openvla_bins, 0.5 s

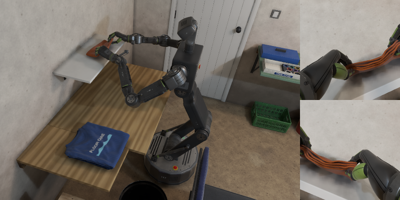R -315 -457 1946, -85 47 24, -53 -75 -39, 5, tips 16 35 125, 22 56 126, 3 55 126, -12 50 122, -28 49 109. L -367 -347 1814, -63 3 78, 53 75 40, 5, tips 16 -39 124, 21 -59 126, 2 -58 126, -12 -53 122, -27 -53 109. Base. Camera 1327, 7 -76 -65

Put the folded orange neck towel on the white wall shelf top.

133 135 132 130 124 132 0 128 128 128 128 128 128 128 128 128 128 128 128 128 128 128 133 135 132 130 123 133 0 128 128 128 128 128 128 128 128 128 128 128 128 128 128 128 128 128 128
